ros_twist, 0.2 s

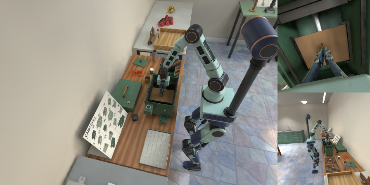R 404 -102 125, 0 0 -100, -100 1 0, 3. Base. Camera 301 971 1304, 19 -65 -74, -97 -23 -5

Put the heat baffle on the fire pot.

twist: {linear: {x: 0.000, y: 0.000, z: 0.000}, angular: {x: 0.02, y: -0.01, z: 0.00}}
gripper: {position: 0.000}
cmd_vel: {linear: {x: 0.000, y: 0.000}, angular: {z: 0.00}}
